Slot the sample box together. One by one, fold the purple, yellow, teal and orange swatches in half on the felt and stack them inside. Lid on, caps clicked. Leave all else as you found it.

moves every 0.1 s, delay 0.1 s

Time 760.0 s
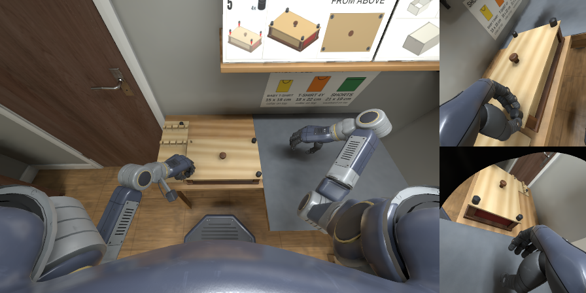C560 R583647328500600500408500539042t515518624i521575626m504576626r487576622l473578610e572628265 L465658305504600502434504425014t515467624i524438625m506438625r489457556l478458551e422623214 E500560

L500504499
L499504499i498507498
L499505499t502486496i498508498m500507497
L499506499t502484495i498509497m500508497
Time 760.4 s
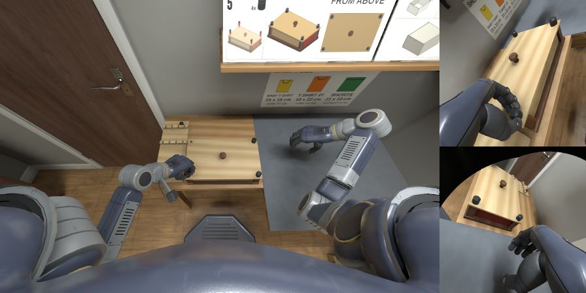C560 R583647328500600500408500539042t515518624i521575626m504576626r487576622l473578610e572628265 L465659305505600502434505425013t515466624i524439625m506439625r489457556l478458551e422623214 E500560

L499506499
L499506499t502483494
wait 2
L499505499
L499504499
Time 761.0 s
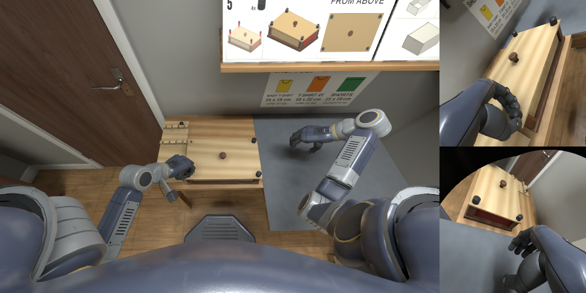C560 R583647328500600500408500539042t515518624i521575626m504576626r487576622l473578610e572628265 L465659305505600502434505425012t515466623i524439625m506439624r489457556l478458551e422623214 E500560

L499502499
L499501499
L499499499
L499498499
L499497499t501487496i498508498m500506497
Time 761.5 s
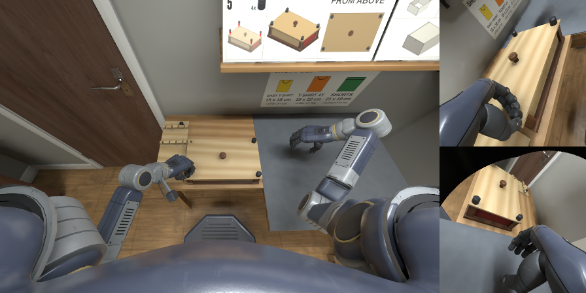C560 R583647328500600500408500539042t515518624i521575626m504576626r487576622l473578610e572628265 L465659305505600502434504425012t515466624i524439625m506439625r489457556l478458551e422623214 E500560

Lt501490497i499506498m501505498
Lt501488496i498508497m500506497
Lt501486496i498509497m500507497
Lt501483494i498510496m500508496
hold
Lt501488496i499508497m500506497
L500497499t500496499i499503499m500502499
Lt500501500i500499500m500499500
Lt500502500i500498500m500498500
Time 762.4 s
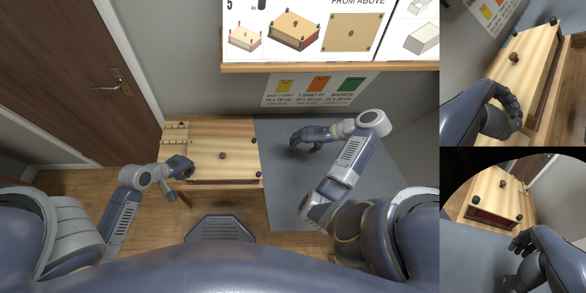C560 R583647327500600500408500539042t515518624i521575626m504576626r487576622l473578610e572628265 L465659305504600502434504425014t515467624i524438625m506438625r489457556l478458551e422623213 E500560

Lt500503500i500497500m500497500
Lt500504500i499496500m500496500
Lt500509500i500492500m500492500r500502503l501501504
Lr500501503l500501503
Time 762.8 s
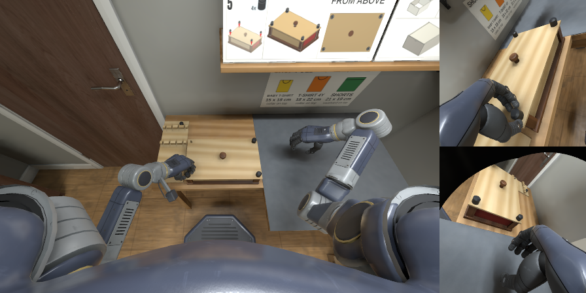C560 R583647328500600500408500539042t515518624i521575626m504576626r487576622l473578610e572628265 L465658305504600502434504425022t515471624i523434625m506434625r489457556l478458551e422623214 E500560

Lr501502507l501502506
Lr500500504l500500503
Lr500500504l500500503
Lr500500502l500500502
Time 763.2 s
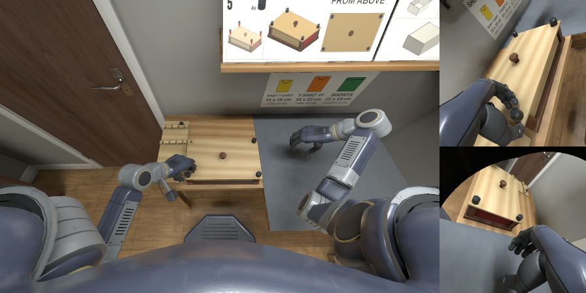C560 R583647328500600500408500539042t515518624i521575626m504576626r487576622l473578610e572628265 L465658305504600502434504425035t515478624i524428625m506428625r490459563l478460556e422623214 E500560

Lr500500502
hold
Lr500500501l501500501
L499499499i500499500r500501502l501501502
L499494499i500501500r500501501l501500501
L499488499r500501501l500500501
L499484503
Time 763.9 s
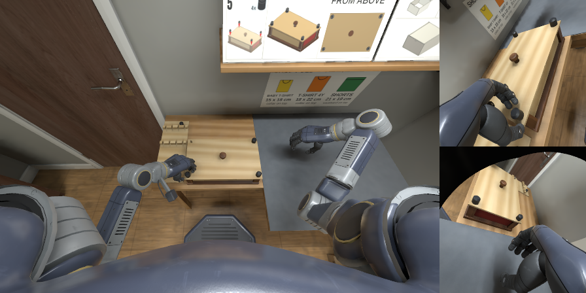C560 R583647328500600500408500539042t515518624i521575626m504576626r487576622l473578610e572628265 L465657305504600502434504425036t515478624i524427625m506428625r490459566l479461559e422623214 E500560

L498482508500502501500
L495486516500505501500
L493492523500506501500
L493495525500507501500
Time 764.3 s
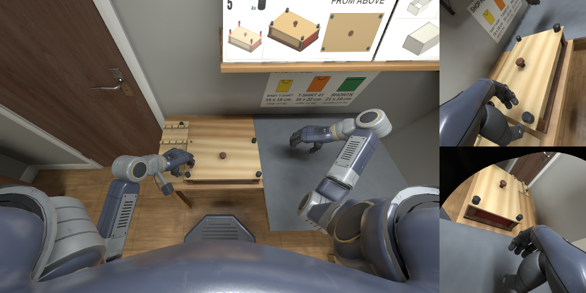C560 R583647328500600500408500539042t515518624i521575626m504576626r487576622l473578610e572628265 L464651309504600502432504427035t515478624i524429625m506428625r490460566l478461560e428628221 E500560

L493494525500507501500
L493494525500507501500
L492495525500507501500
L493495525499507501500e551495552
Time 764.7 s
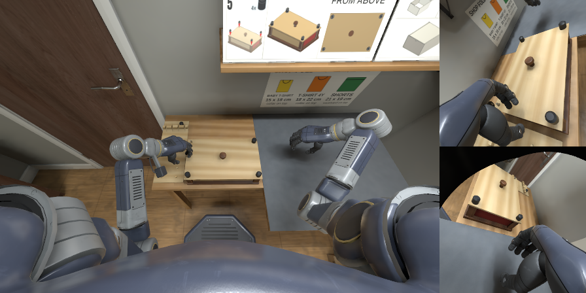C560 R583647327500600500408500539042t515518624i521575626m504576626r487576622l473578610e572628265 L461648320503600502425503434035t515478624i524429625m506428625r490460566l478461560e447634238 E500560

L493495525499507502500e541490551
L493494525500507502500e527487547
L491494525500507501500e516486543
L491495525500507501500
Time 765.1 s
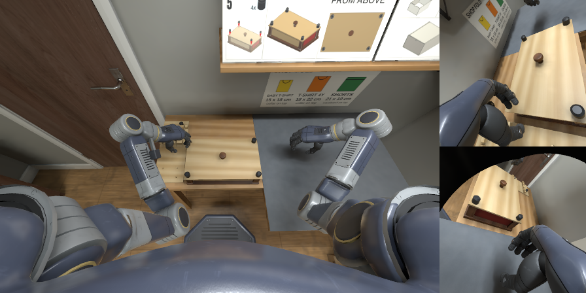C560 R583647327500600500408500539042t515518624i521575626m504576626r487576622l473578610e571628264 L458646331501600500418501443035t515478624i524429625m506428625r490460566l478461560e464630260 E500560

L492495526501507501500
L493496526501507501500
L493497526500506501500
L494499526500506501500
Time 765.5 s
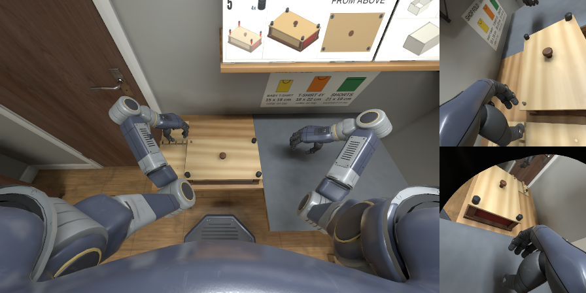C560 R583647327500600500408500539042t515518624i521575626m504576626r487576622l473578610e572628264 L455645343500600500412500453035t515478624i524429625m506428625r490460566l478461560e466624275 E500560

L494499526501506500500
L494499525501506500500
L493500525501506500500
L493500526501506500500
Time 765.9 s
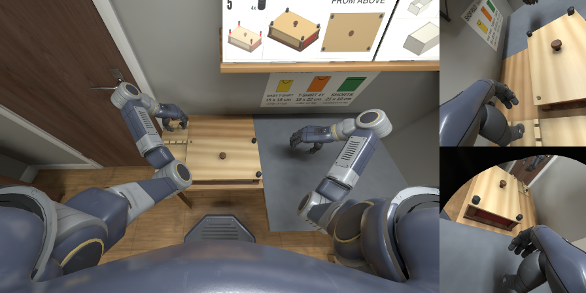C560 R583647327500600500408500539042t515518624i521575626m504576626r487576622l473578610e572628264 L452644355500600500408500461035t515478624i524429625m506428625r490460566l478461560e463618287 E500560

L494499526500506500500e490480525
L494499526500506500500e489478525
L494499526501506500500
L494499526501505500500
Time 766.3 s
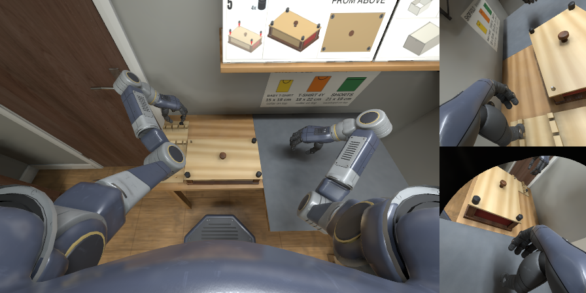C560 R583647327500600500408500539042t515518624i521575626m504576626r487576622l473578610e572628264 L450645367500600499405500470035t515478624i524429625m506428625r490460566l478461560e458609298 E500560

L494499526501505500500
L494499526501506500500
L494499525501506500500
L495499520501505500500
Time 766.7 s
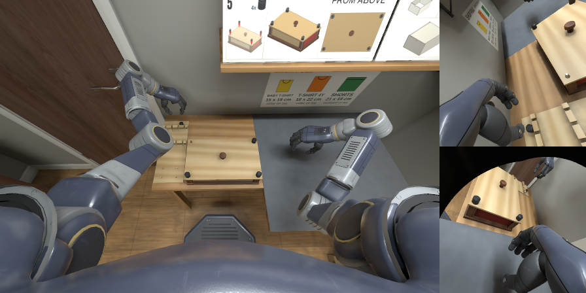C560 R583647327500600500408500539042t515518624i521575626m504576626r487576622l473578610e572628264 L447645379500600500402500479035t515478624i524429625m506428625r490460566l478461560e449598307 E500560

L496499513501504500500
L498499505
L500499500
hold
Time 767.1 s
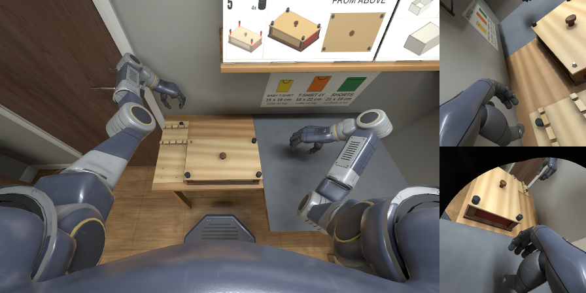C560 R583647327500600500408500539042t515518624i521575626m504576626r487576622l473578610e572628264 L446644385500600500401500484035t515478624i524429625m506428625r490460566l478461560e441587313 E500560

hold
hold
hold
hold
L500499497
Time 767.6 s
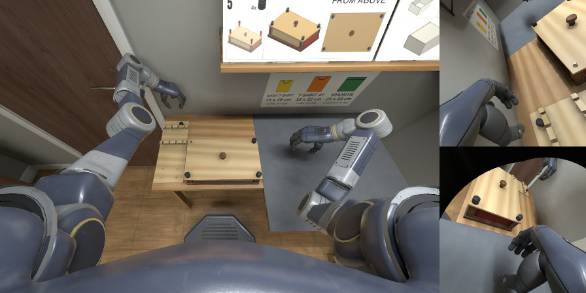C560 R583647327500600500408500539042t515518624i521575626m504576626r487576622l473578610e572628264 L446645386500600501401500484035t515478624i524429625m506428625r490460566l478461560e441587313 E500560

hold
hold
hold
R500500499 L500500498
R500504499e501504500 L500503498e498501501
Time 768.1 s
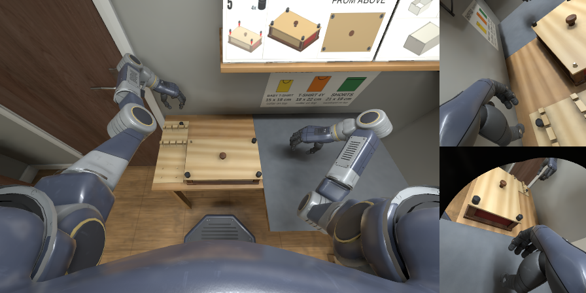C560 R583647327500600500408500539042t515518624i521575626m504576626r487576622l473578610e572628264 L446645385500600501401500484035t515478624i524429625m506428625r490460566l478461560e441588312 E500560

R500511499e501511500 L500510498e498508501
R499518499e500518500 L500518498e498515501
R499523499e499521500 L500524498e496518501
R500523499e499521500 L499523498e496518501
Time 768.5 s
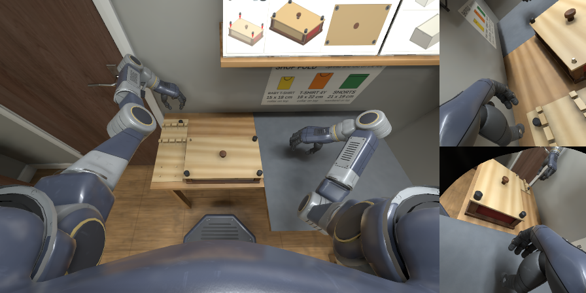C560 R583648327500600500408500539042t515518624i521575626m504576626r487576622l473578610e572627264 L446646385500600501401500484035t515478624i524429625m506428625r490460566l478461560e441587313 E500560

R500521499e500520500 L499521498e497517501
R500519499e500520500 L500519498e498517501
R500518499e501520501 L501517498e499517501
R500519499e501520501 L500518498e499518501
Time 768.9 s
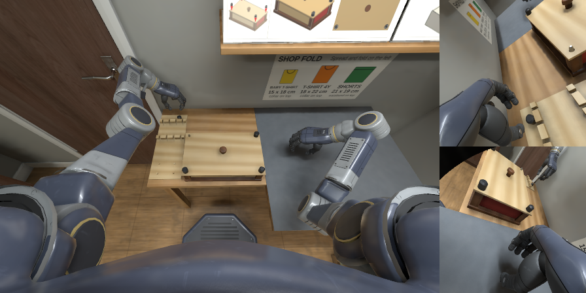C560 R584649327500600500408500539042t515518624i521575626m504576626r487576622l473578610e571627263 L446647385500600501401500484035t515478624i524429625m506428625r490460566l478461560e440586312 E500560

R499520499e500520501 L500519498e498518501
R499518499e500520501 L500518498e498518501
R500512499e502519503 L500513498e500518501
R500505499e502511503 Le501510501
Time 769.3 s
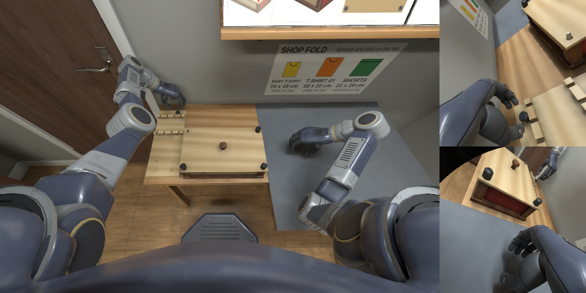C560 R583648327500600500408500539042t515518624i521575626m504576626r487576622l473578610e571627263 L446646385500600501401500484035t515478624i524429625m506428625r490460566l478461560e441586312 E500560

hold
hold
hold
hold
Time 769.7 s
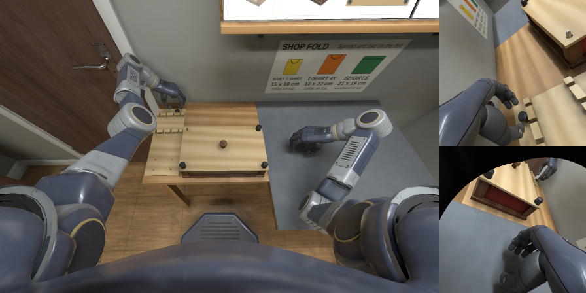C560 R583647327500600500408500539042t515518624i521575626m504576626r487576622l473578610e572628264 L446644386500600501401500484035t515478624i524429625m506428625r490460566l478461560e441588313 E500560

L500501498500499500500i500499500
L500502498500498500500t500495500i500501500m500502500r500500499l501500499
L500503498499498500500t500499500r501500500l501500500
L500504499500497500500t500495499i499502500m500503499r500500499l500500499
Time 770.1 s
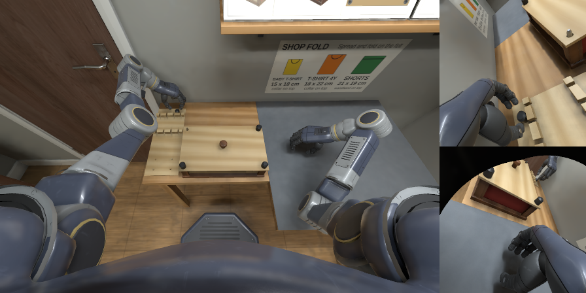C560 R583647327500600500408500539042t515518624i521575626m504576626r487576622l473578610e572628264 L446645385500600500402500483033t515476624i524429625m506429625r490460566l479461559e442588312 E500560

L499505499500496500500t500501500i500501500m500501500r500500501l500501500
L500505498500497500500t500496500i500501500m500502500r499500500
L500505498500498500500t500501501m500500501l500500501
L501507498t500496500i500502500m500502500r500500499l500499500
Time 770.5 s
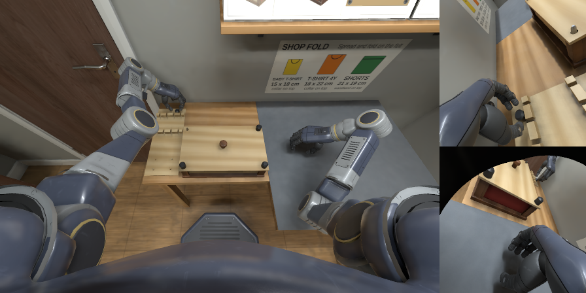C560 R583647327500600500408500539042t515518624i521575626m504576626r487576622l473578610e572628264 L446648385500600500402500478029t515474624i524430625m506431625r490460566l479461559e442590312 E500560

L500507499t500501500m500501500r501500500
L499507499t500496499m500502499r500500499
L499506499t500501500m500501500r500500501
L500504498l500501500
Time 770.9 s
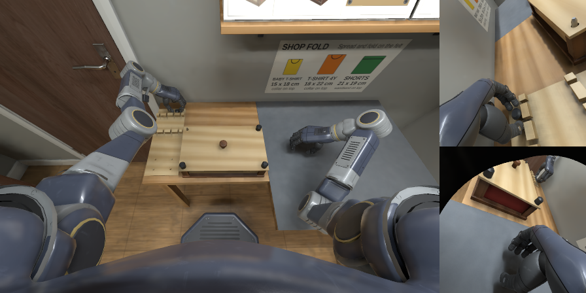C560 R583647327500600500408500539042t515518624i521575626m504576626r487576622l473578610e572628264 L446651386500600500403500478025t515472624i524432625m506432625r490460565l478460559e441590312 E500560

hold
L501500498
hold
Lt500501500
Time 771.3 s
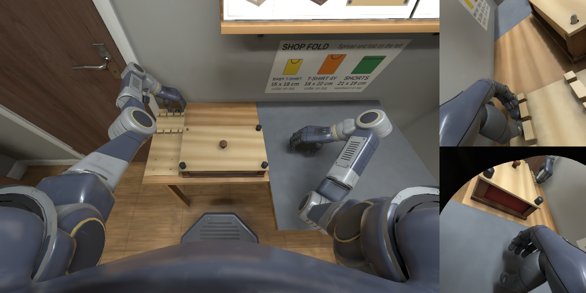C560 R583647327500600500408500539042t515518624i521575626m504576626r487576622l473578610e572628264 L446652386500600500403500478026t515474624i524432625m506433625r490460566l478461559e441590311 E500560

Lt500497500i500503500m500504500
Lt500496500m500505500
Li500504500
Lt500497500i500504500m500505500
Lt500497500m500505500
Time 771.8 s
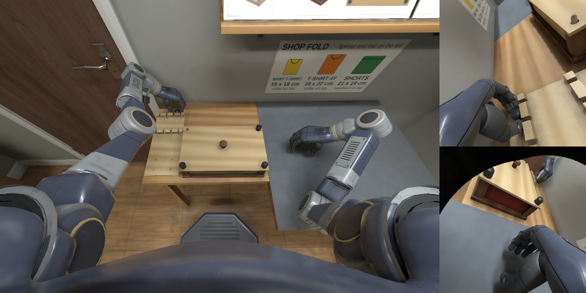C560 R583647327500600500408500539042t515518624i521575626m504576626r487576622l473578610e572628264 L446652386500600500403500478020t515470624i524435625m506437625r490460566l478461559e441590312 E500560

Lt500499500i500504500m500505500
Lt500501500i500504500m500499500
Li500502500
Lt501491498m500504498r500500499
